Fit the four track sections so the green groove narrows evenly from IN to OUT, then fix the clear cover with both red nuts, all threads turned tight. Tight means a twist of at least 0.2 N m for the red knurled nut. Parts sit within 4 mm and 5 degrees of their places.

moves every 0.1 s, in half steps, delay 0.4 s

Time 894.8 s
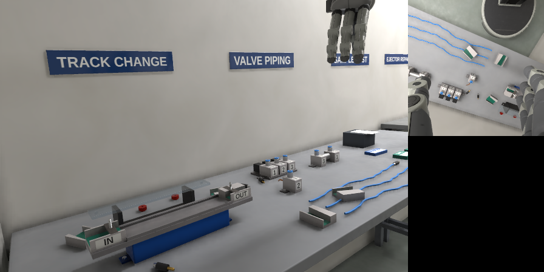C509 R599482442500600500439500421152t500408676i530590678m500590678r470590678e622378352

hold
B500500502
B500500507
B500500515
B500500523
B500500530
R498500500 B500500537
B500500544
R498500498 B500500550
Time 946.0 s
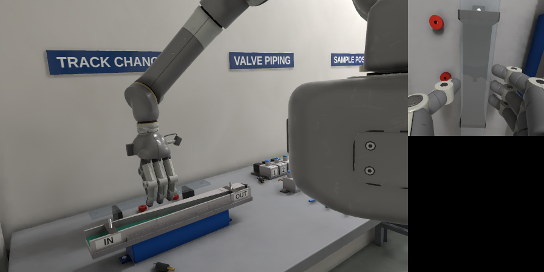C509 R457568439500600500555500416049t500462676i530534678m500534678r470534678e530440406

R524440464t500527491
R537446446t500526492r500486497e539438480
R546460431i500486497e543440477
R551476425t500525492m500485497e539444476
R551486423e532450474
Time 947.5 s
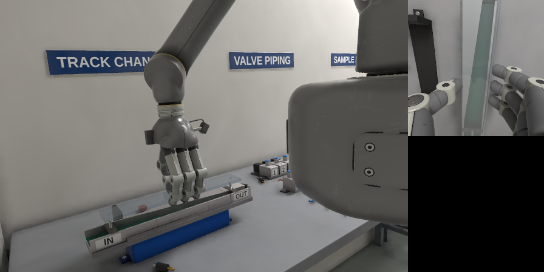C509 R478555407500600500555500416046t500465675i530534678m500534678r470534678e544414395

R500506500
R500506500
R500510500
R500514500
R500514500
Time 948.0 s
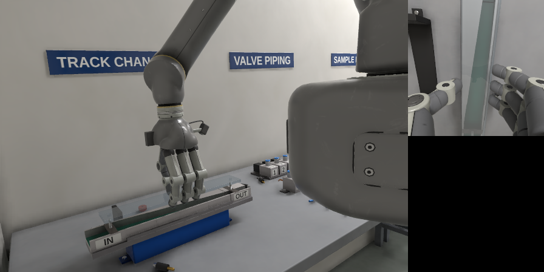C509 R478556407500600500555500416046t500465675i530534678m500534678r470534678e544414395

R502514500
R500512500
R500508500
hold
hold
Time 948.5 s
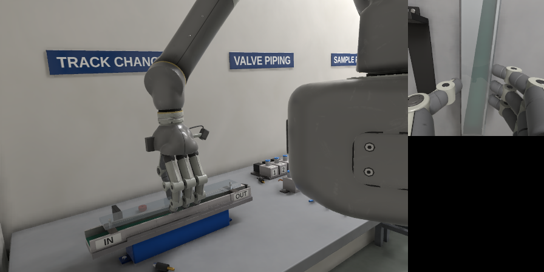C509 R478560407500600500555500416046t500465675i530534678m500534678r470534678e542416397

hold
R500500500t500514497i500495499m500489498r500495499
Rt500501504i500512504m500505503r500512504
Rt500474508i500554500m500528505r500555500
Rt500453504i500574489m500548502r500574489
Rt500448497i500567480m500544498r500566481
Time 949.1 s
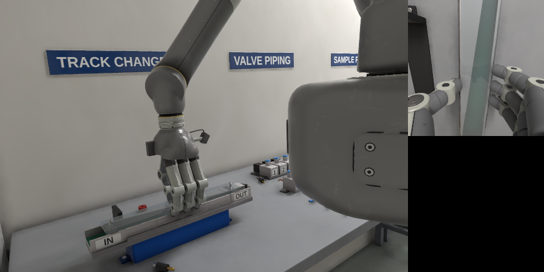C509 R478562407500600500555500416046t500465675i530534678m500534678r470534678e542418397

Rr500537482
Rt500482495i500517489m500515496r500517489
Rt500492497i500510492r500511492
Rt500494498i500508494r500508494
R498492502500502500500t500506499i500506495m500492500r500505496
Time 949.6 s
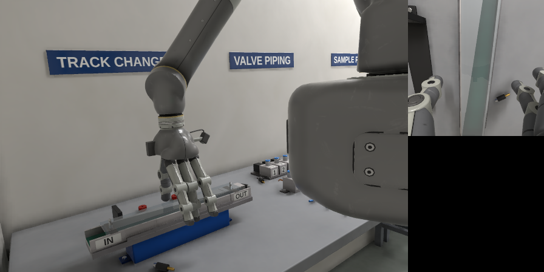C509 R478562407500600500555500416136t500420681i530609669m500580681r470608669e542418397

R498480506500504500500t500511499m500488500r500502498
R497470516500514500500t500510499
R496468530500530500500t500509499m500491499
R493472547500546500500t500507499m500490499
R490482563500560500500t500507500m500489500
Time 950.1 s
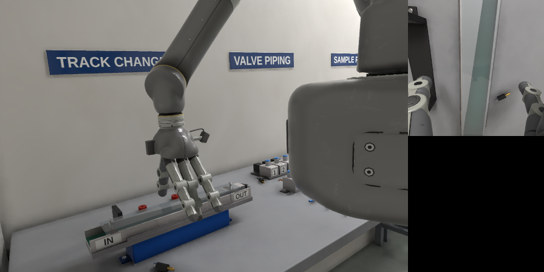C509 R477560408500600500554500416150t500412677i530624657m500585679r470624658e542417397

R489492573500570500500t500507500m500489500e493518512
R487498579500574500500t500507500m500488500e489526517
R487502581500576500500t500507500m500489500
R485504581500576500500t500508500m500488500
R487508581502576500500t500508500m500488500
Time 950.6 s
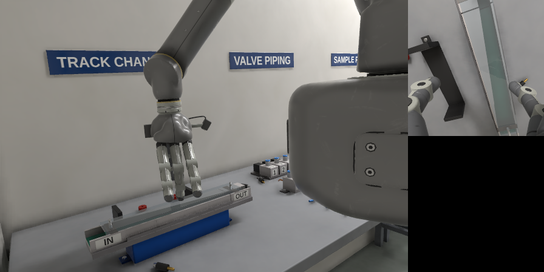C509 R476554420500600500516500401120t500425676i530625657m500568678r470625657e543415396

R487510581502576500500t500509500m500488500
R487514581502576500500t500509500m500488500
R487520581502576500500t500509500m500488500
R487528579502574500500t500509500m500488500e471558520
R487538575502570500500t500509500m500488500
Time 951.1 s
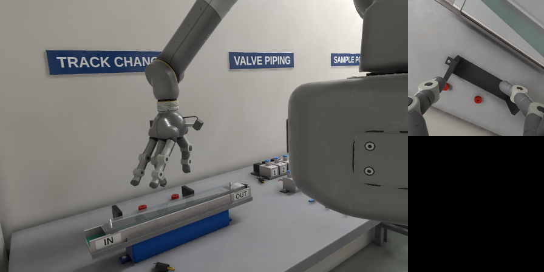C509 R472555442500600500445500416092t500435676i530625657m500550678r470625657e538423400

R490548565502560500500t500510500m500494500
R491556551502546502500t500511500m500494500
R496556532502530502500t500512500m500496500
R499548514502514500500t500512500
R500532504502504500500t500513500
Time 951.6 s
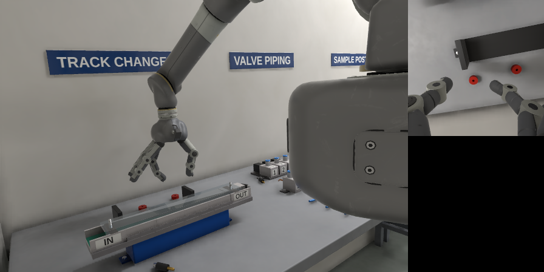C509 R469562464501600499404500472062t500448676i530625657m500533678r470625657e528438405

Rt500503499i500500501m500495499
Rt500511497i500496504m500482494r500495504
Rt500504499i500500501m500497499r500500501
R498500500500500500500t500513497i500496504m500488496r500496503
Rt500501501i500501499m500510503r500503498
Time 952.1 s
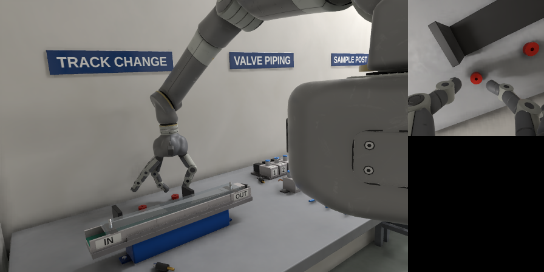C509 R468574470500600500400500492041t500464677i530625657m500528678r470625657e523452408

R500500500
R500506500i500503497m500511503
R498516502i500503497
R498524500t500501500m500497500
R500524500t500506498i500501499m500489497r500498502
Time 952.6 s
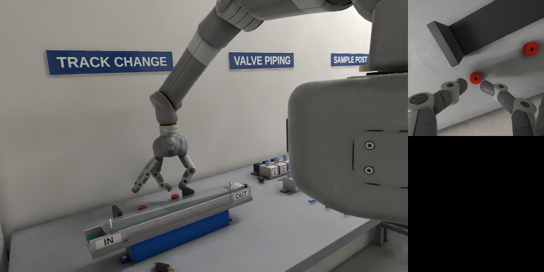C509 R468574470500600500400500492024t500472675i530622660m500520676r470624658e523452407

R500520500t500505500i500503497m500495500r500500499
R500516500m500497501
R500514500t500503501m500499502
R500506500t500504501m500497501
Rt500504500
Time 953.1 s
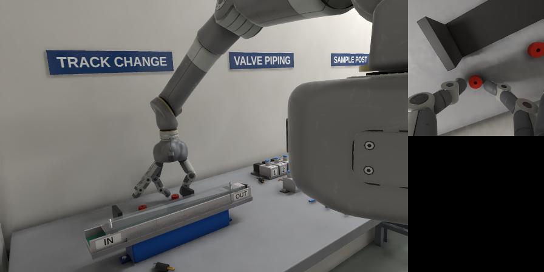C509 R467579470500600500400500492025t500473675i530621660m500521677r470624658e522456408

Rt500509497i500502498m500484494r500503497
Rt500518492i500499501m500470485r500499500
R502494498t500518492i500494504r500496503
R500478498500498500500t500517493i500493506m500473488r500495504
R497454490500492500500i500492506m500474489r500496503
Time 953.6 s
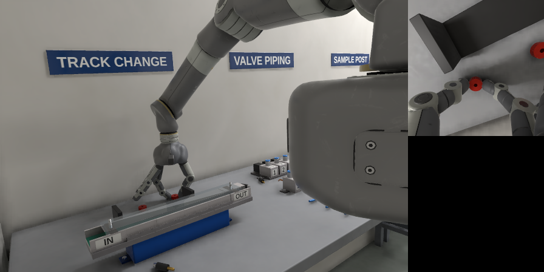C509 R467581470500600500400500492020t500476676i530621661m500520679r470619662e521458408

R495436476500480500500i500492505m500473488r500497502
R490428461500466500500i500493505
R482430441500450500500e523426485
R479440427498438500500t500516494i500495503m500474489r500501499
R477452417498430500500i500499500
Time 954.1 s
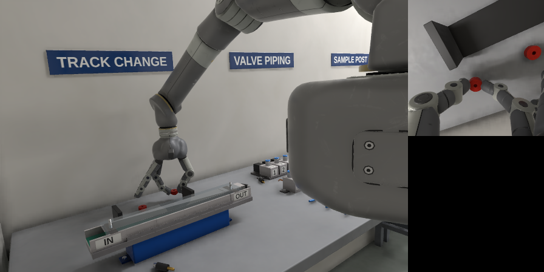C509 R467574469500600500401500487017t500478675i530612667m500518678r470610669e522453407

R475462413498424498500
R476470411500424498500t500515494i500498501m500475489
R476476411500424500500i500495503m500476490
R477482413498424500500t500514495i500494503
R477486413498426500500
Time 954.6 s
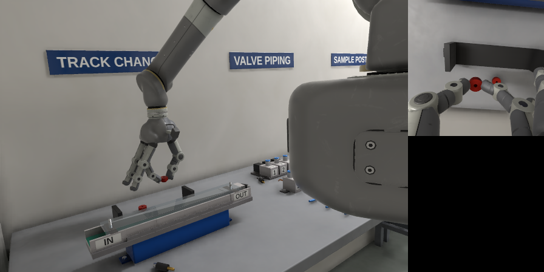C509 R462558450500600500422500437017t500478675i530604672m500518678r470604673e527434403

R475488413498426498500m500477490e499482488
R477490413500426498500i500497501e495486490
R477492413500426500500
R476494411498424500500i500496501
R474496411498424500500
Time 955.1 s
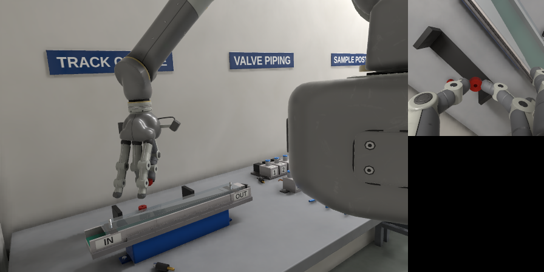C509 R454552424500600500492500400017t500478675i530599675m500518678r470603673e528422397

R477498415498428500500
R479500421500432500500
R482502431500440500500
R484506443498452500500e484508499
R489512459498466500500e486514503
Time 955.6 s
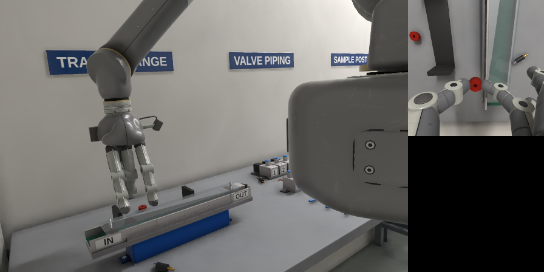C509 R448551402500600500554500416017t500478675i530595676m500518678r470603673e525419394

R493514476498480500500e488512503
R495512488500490500500e492510502
R500506496
hold
hold
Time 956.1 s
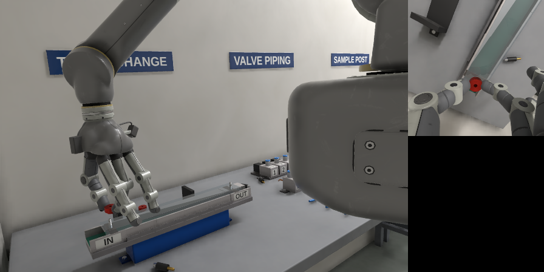C509 R444553386500600500586500449017t500478675i530594676m500518678r470603673e520419393

hold
R498504500
R498506500
R500506500
R500506500
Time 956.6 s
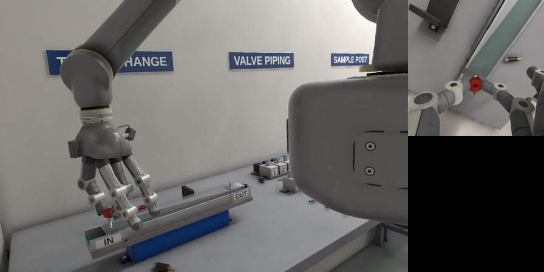C509 R444554385500600500587500452017t500478675i530594676m500518678r470603673e519421393

R500508500
R500508500
R500508500
R500506500500504500500t500510496m500482493r500504498
R500504500500524500500t500503499m500494498r500501499
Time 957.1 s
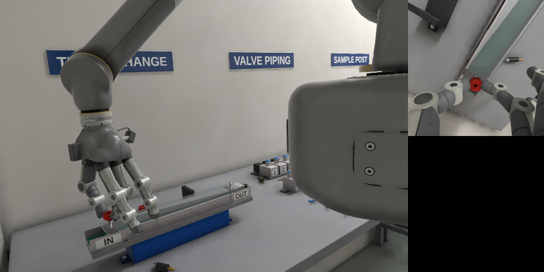C509 R444555385500600500587500451017t500478675i530594676m500518678r470603673e518422393

R500502500500550500500t500501500m500499500r500499500
R500500500500576500500t500501500m500499500r500499501e472468464
R500500500500594500500m500499500r500496502e461458450
R500500498500602500500
R500500500500602500500i500504498m500499499r500501500
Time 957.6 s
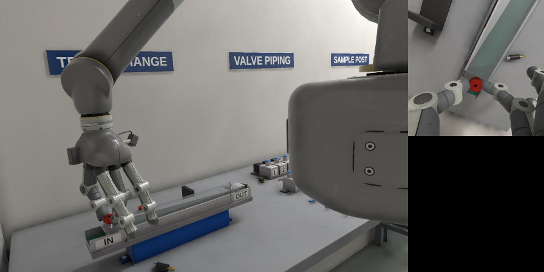C509 R444557385500600500580500440019t500477675i530594676m500519678r470604673e517422393

R502502500500602500500r500502499
R500500500500604500500m500499499
R500500498500604500500r500502499
R500500500500606500500i500527483m500496499r500522484
R500500500500606500500t500506498i500522487m500490497r500517488
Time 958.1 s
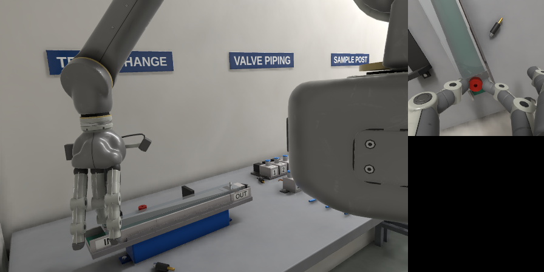C509 R444557386500600500502500400021t500476676i530596675m500521678r470602674e510415384

R500500500500606500500t500511496i500509495m500483494r500510493
R500500500500608500500t500512496i500494504m500482493r500497502
R500500500500608500500t500511496i500492506m500484494r500493505
R500500500500606500500t500509497i500492505m500486495r500492506
R500500500500606500500t500508498i500492505m500488496r500492505e482494475
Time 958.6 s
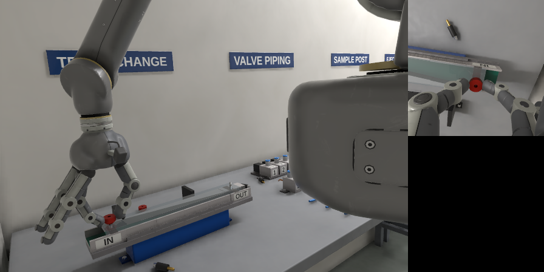C509 R443557385500600500417500445020t500477676i530619662m500520678r470619662e504411376

R500500500500608500500t500507498i500492505r500492505
R500500500500608500500i500492505m500489496
R502500500500606500500t500506498i500493504m500491497r500493504
R502500500500606500500i500496502
R502500500500608500500t500505498m500492497r500495503
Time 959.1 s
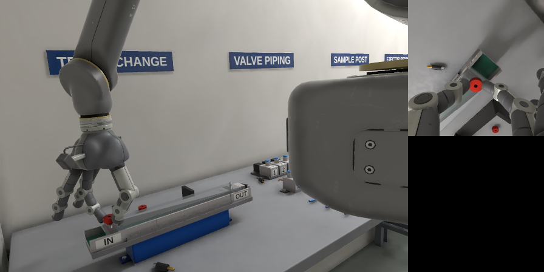C509 R443557386500600500415500553019t500477676i530605671m500519678r470607670e497408366

R502500500500608500500i500499500r500497501
R502500500500608500500i500498500
R502500500500606500500t500506498i500498501m500490497r500498500
R502500500500606500500t500508498i500497501m500487496r500497501
R502500500500606500500t500509497m500486495r500496502
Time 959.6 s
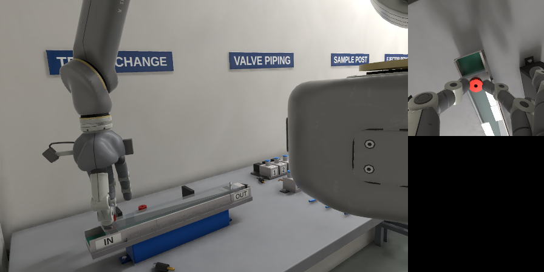C509 R443557386500600500492500600019t500477676i530599675m500520678r470600674e492407358

R500500500500592500500m500487495
R500500498500572500500t500508497m500490496
R500500498502542500500t500507498m500491497
R500500500502514500500t500506498
R500500500500502500500e504500506
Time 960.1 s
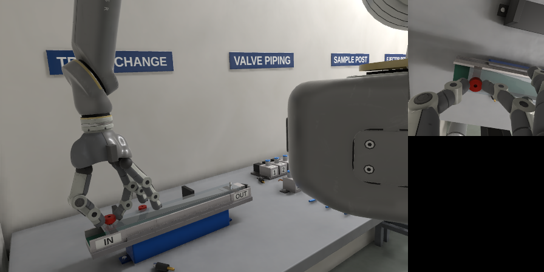C509 R444557386500600500580500559019t500477676i530595676m500519678r470596676e486407348

hold
hold
Rm500491497
Rt500503499m500496499
Rt500499500m500501500
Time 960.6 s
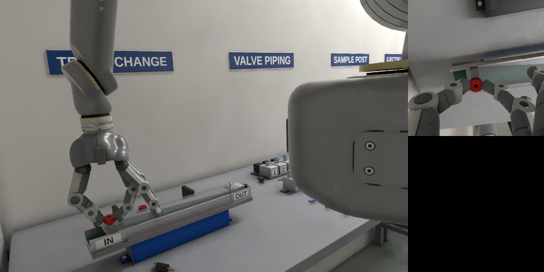C509 R444557386500600500593500536019t500477676i530595676m500520678r470595676e484408344

Rt500498500m500502500
Rt500498500m500502500
hold
Rt500499500
R502500500500482500500t500497500i500505497m500503500r500506497
R502500500500458500500i500516492r500517491
R500500502500432500500i500517491m500503500r500520489
R500500502500412500500i500519488r500518488
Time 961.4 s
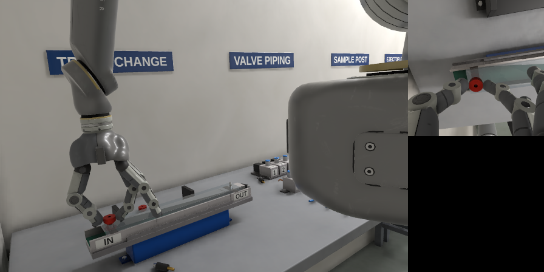C509 R443557386500600500593500536024t500475676i530595676m500522678r470595676e484408344

R498498500500400500500i500514489r500512491
R500498500500396500500i500511491r500505496
R500500500500398500500i500507494
R500500500500398500500r500505496
R500500500500398500500r500505496
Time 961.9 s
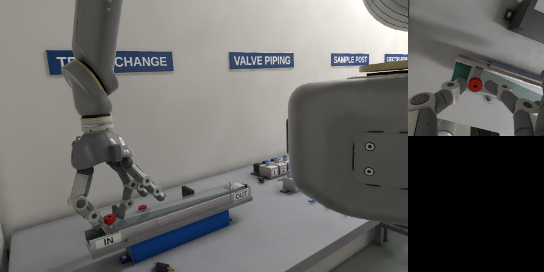C509 R444558386500600500558500582030t500472676i530615665m500526678r470616665e487407349

R500500500500398500500r500505496
R500500500500398500500e525506543
R500500500500398498500
R500500500498398498500r500502498
R500500500498398500500
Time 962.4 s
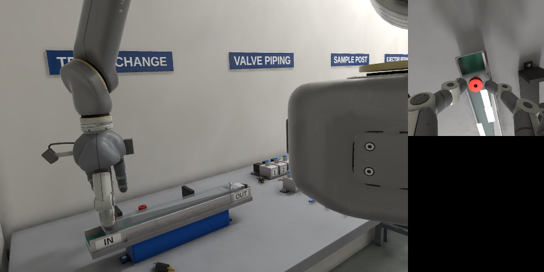C509 R444558386500600501463499593030t500472676i530624657m500526678r470622660e493407358

R500500500500398500500
R502500500500398500500
R500500498500398500500
R500500500500398500500
R500500500500398500500
